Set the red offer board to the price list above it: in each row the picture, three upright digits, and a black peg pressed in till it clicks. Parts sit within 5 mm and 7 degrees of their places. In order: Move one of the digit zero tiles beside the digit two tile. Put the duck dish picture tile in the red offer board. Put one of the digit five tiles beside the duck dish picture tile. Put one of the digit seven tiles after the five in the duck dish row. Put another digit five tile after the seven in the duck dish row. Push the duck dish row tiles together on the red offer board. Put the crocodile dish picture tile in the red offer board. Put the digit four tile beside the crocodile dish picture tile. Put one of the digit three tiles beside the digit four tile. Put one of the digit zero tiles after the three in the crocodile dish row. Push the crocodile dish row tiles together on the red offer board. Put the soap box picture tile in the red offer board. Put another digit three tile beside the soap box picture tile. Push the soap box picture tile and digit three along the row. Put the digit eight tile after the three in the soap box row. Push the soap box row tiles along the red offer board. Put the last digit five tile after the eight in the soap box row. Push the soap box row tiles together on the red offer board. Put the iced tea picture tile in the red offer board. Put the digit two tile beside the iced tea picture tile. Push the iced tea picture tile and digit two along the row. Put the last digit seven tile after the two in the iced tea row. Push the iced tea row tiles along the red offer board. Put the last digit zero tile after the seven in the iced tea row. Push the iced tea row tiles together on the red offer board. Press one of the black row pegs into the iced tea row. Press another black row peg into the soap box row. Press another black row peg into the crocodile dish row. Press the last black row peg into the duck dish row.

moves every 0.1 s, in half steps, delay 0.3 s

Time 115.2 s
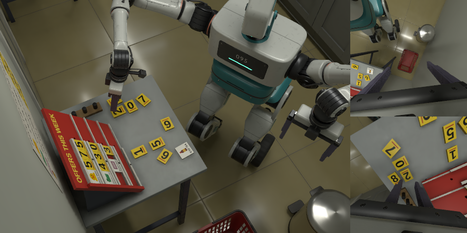C560 R444850469486599492503492400043e455781550 L604790394500600500583500444128e663748434

R497512536510448487500
R498508526507464491500
R500504514505480497500
hold
hold
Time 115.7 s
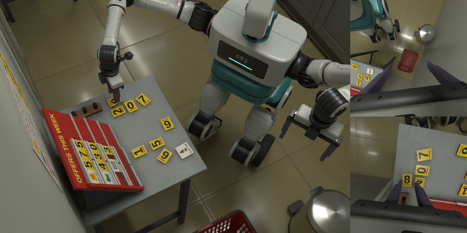C560 R443854480500600499552499415043e454785555 L604790394500600500583500444128e663748434

hold
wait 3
R498514500
R498530498
R498540500
R498540500498500500500e498508498
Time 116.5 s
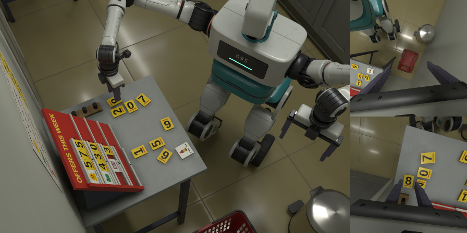C560 R443854481500600500555500416043e454786555 L604790394500600500583500444128e663747434

R498534500e500502500
R500524500e499504496
R500512500
hold
hold
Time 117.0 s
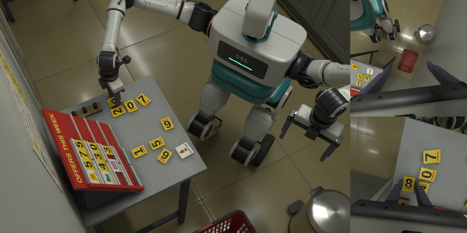C560 R442863481500600499555500416043e454787555 L604790394500600500583500444128e663748434

R500502500500500500460
R500502500500500500460
R500502500500500498460
R500502500500500498461
hold
hold
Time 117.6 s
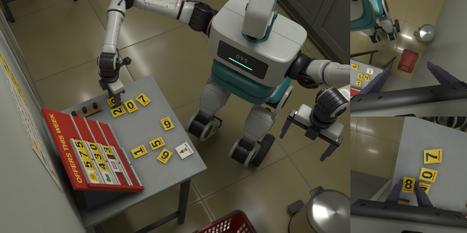C560 R442865481500600499555499416039e454788555 L604790394500600500583500444128e663748434

hold
R502502500500500500500
hold
hold
R500482498500502500500
R501460494498510502500
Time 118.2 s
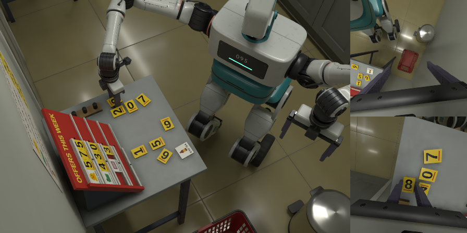C560 R442865481500600499555500416039e454788555 L604790394500600500583500444128e663748434

R499448482495532507500
R497450469490554513500
R497464463488564514500
R498476459484566514500e504476484
R496482459482566511500
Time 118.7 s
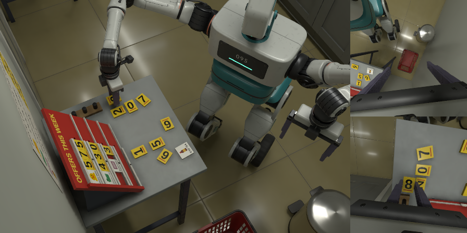C560 R442856478496600497540499408039e454786555 L604790394500600500583500444128e663748434

R496482461480566511500
R498484461476566511500
R498484459474566510500
R498482459471566508500
R498484461469564507500e505482479
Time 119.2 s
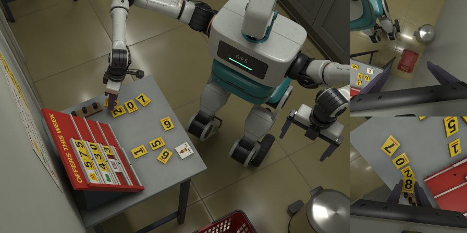C560 R442850466477597488473482405039e455780549 L604790394500600500583500444128e663748434

R496484461467562505500
R498482461467562505500
R498484461465562503500
R496484459461560502500
R496484459457558502500
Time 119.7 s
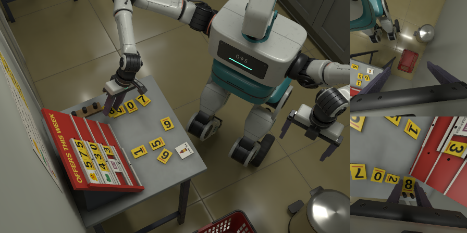C560 R441845455461590479428457446039e456776543 L604790394500600500583500444128e663748434

R498484461458556500500e506490471
R498482461456556499500
R498480461454554499500
R498484461452552497500
R498484461450552497500
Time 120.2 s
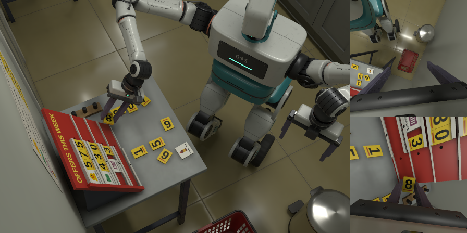C560 R440840444447580472416448511039e458774535 L604790394500600500583500444128e663748434

R498484461448550496500
R498484461446546496500
R496484461446544494500
R497484463448542494500e507506465
R498488471456532495500
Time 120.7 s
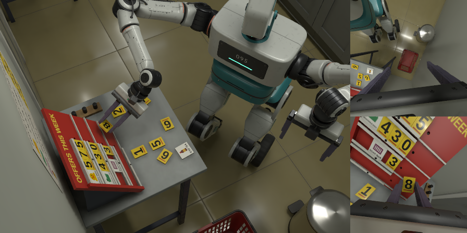C560 R439836433434567465433470569039e458776526 L604790394500600500583500444128e663748434

R499490480468520497500
R500494490484510498500
hold
hold
R498502500500500500500
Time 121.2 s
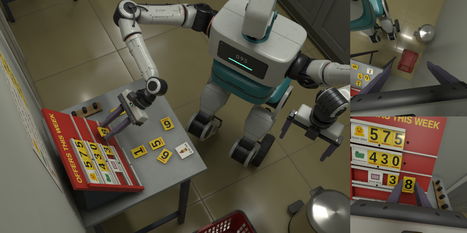C560 R439833427427557462453500588039e459778520 L604790394500600500583500444128e663748434

hold
R500500500
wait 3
R490508497
R481518491
R479522491
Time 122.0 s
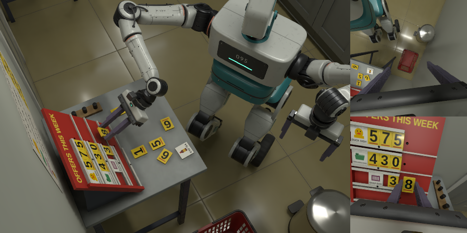C560 R439833426427557462454500589039e459778520 L604790394500600500583500444128e663748434

R485518492500500500500
R493510495
R498504500500500500510
R500500500500500500509
R500500500
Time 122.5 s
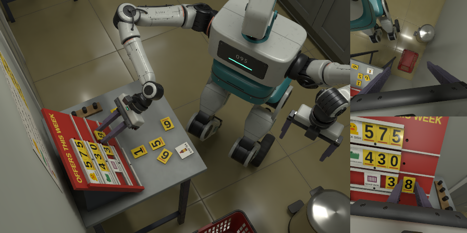C560 R435837424427557462454500589039e459781519 L604790394500600500583500444128e663748434

hold
R500500498
R510504487
R520506475
R527504457
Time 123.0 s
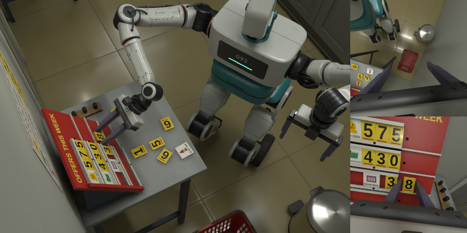C560 R435837424427557462454500589048e459781519 L604790394500600500583500444128e663748434

R528502446e527496443
R526500451
R519498464500500500500
R509500481
R503500492
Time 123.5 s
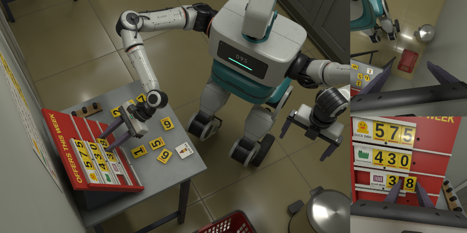C560 R440838416427557462454500589048e463781509 L604790394500600500583500444128e663748434

hold
hold
hold
R511492506
R526484514500500498500
R549484524506500489500
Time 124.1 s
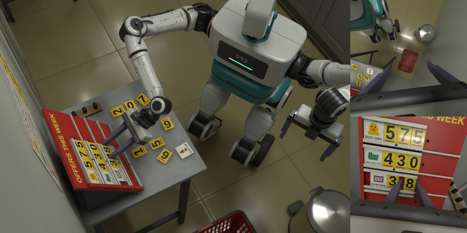C560 R443838411427557462454500589048e465781504 L604790394500600500583500444128e663748434

R566492532511502477497
R568512532517502468500
R566530532522500461500
R564540530523500455500
R564538530523500455500
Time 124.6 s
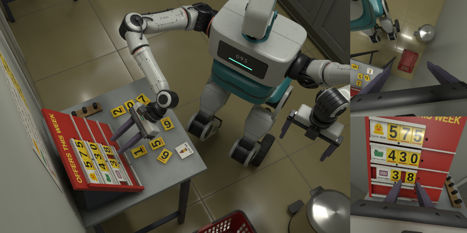C560 R453835415432565465454501589048e466778506 L604790394500600500583500444128e663748434

R566538530523500455500e499512494
R569538528523500455500
R567538528523500455500
R563536528523500457500
R551530524517500464500
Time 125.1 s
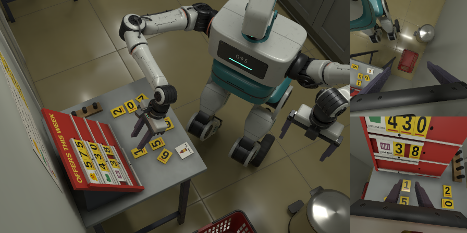C560 R471845424464591481454500589045e465780505 L604790394500600500583500444128e663748434

R538522516512500475500
R519512509506500487500
R506504503
hold
hold
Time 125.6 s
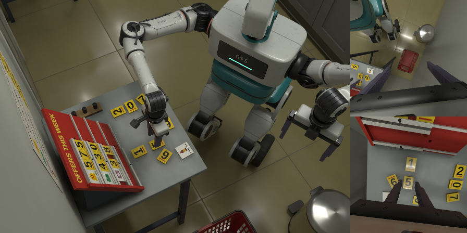C560 R486853430498600498454500589045e464787503 L604790394500600500583500444128e663748434

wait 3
R500514500
R500528500502502500500
R500540500
R500542500500502500500
R500534500
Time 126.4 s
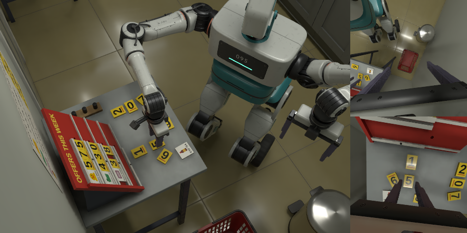C560 R486856431500600499454500589045e464789503 L604790394500600500583500444128e663748434

R500524500
R500512500
hold
hold
R500500500500500500460
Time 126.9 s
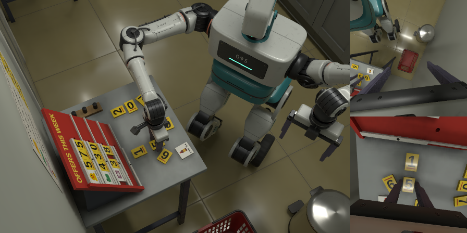C560 R486864431500600500455500590045e464792502 L604790394500600500583500444128e663748434

R500500500500500500460
R500500500500500500460
R500500500500500498461
hold
hold
hold
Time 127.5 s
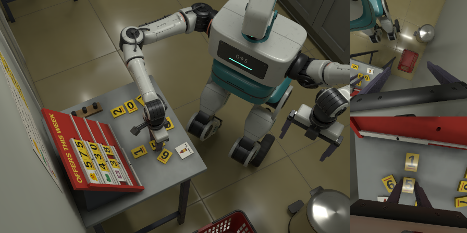C560 R486865431500600500455500590039e464793502 L604790394500600500583500444128e663748434

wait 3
R500484500
R496466499499500504500
R476446496494500513500
R454436495488500525500
R434442494483500534500
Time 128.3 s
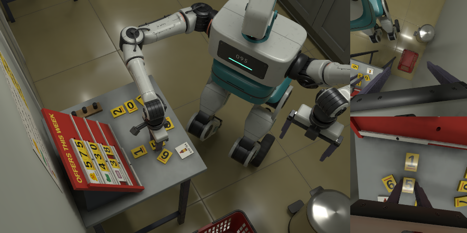C560 R486862431500600500455500590039e464791503 L604790394500600500583500444128e663748434

R422456492480498541500
R416462493477498543500
R414460493477500543500e493472533
R414460491477500545500
R416460492479500545500
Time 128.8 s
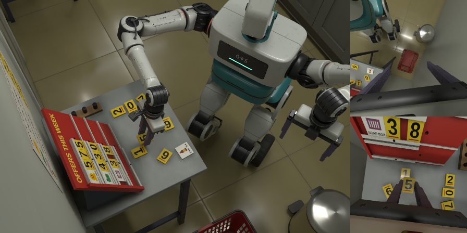C560 R470848429472595485455500589039e462782510 L604790394500600500583500444128e663748434

R416460492479500545500
R418460494479500543500
R436468494483498534500
R456478495488498525500
R478488499494500513500
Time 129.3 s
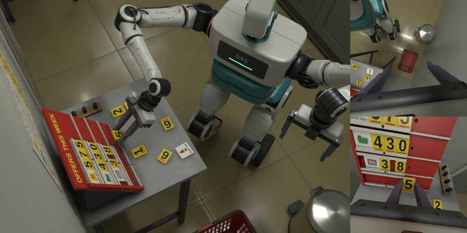C560 R447837427437570468454500589039e460779518 L604790394500600500583500444128e663748434

hold
hold
hold
hold
hold
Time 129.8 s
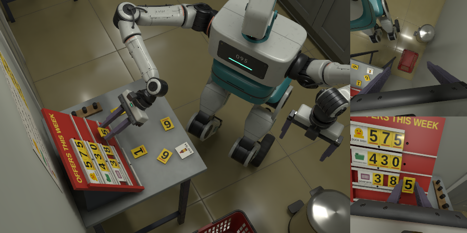C560 R439833427427557462454500589039e459780520 L604790394500600500583500444128e663748434

hold
R489508494
R477518489
R477522489
R483518491
R492512497
R498504500498500500510
R500500500498500500509
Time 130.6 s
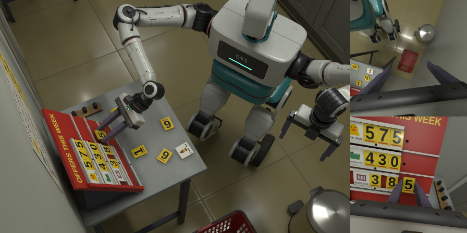C560 R435836424427557463454500589039e458782518 L604790394500600500583500444128e663748434

R500500500500500500500
hold
hold
hold
R500498498500498500500
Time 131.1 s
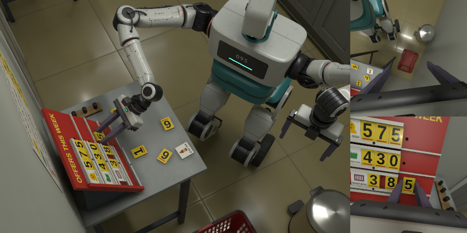C560 R434838424427557462454500589047e458783519 L604790394500600500583500444128e663748434

R507500493494492497500
R516500486489484494500
R524502475489480494500e493504521
R528502462491482495500
R529500456
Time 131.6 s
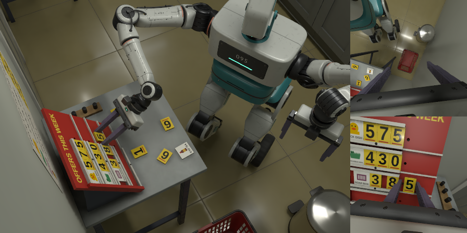C560 R436837423431557456449505586048e457784522 L604790394500600500583500444128e663748434

R525500457498498498500
R517502466
R511502479
R505500491
hold
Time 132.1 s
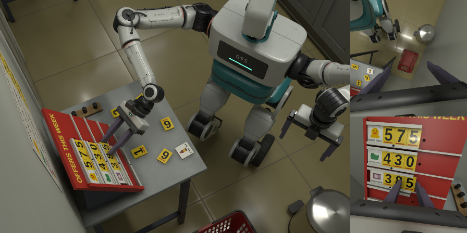C560 R442838413436557448442510581048e458784517 L604790394500600500583500444128e663748434

hold
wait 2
R518488505
R537480512500498498500e503480507
R566484518508500489500e511472494
R588502523517502478515e517476478
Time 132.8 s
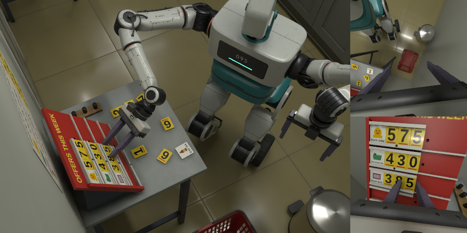C560 R444837412436557449443510582048e459784515 L604790394500600500583500444128e663748434

R604520520525502469500e521482467
R612532519528504464500
R615536517530504460500
R615540517532502460500
R615540517532500460500
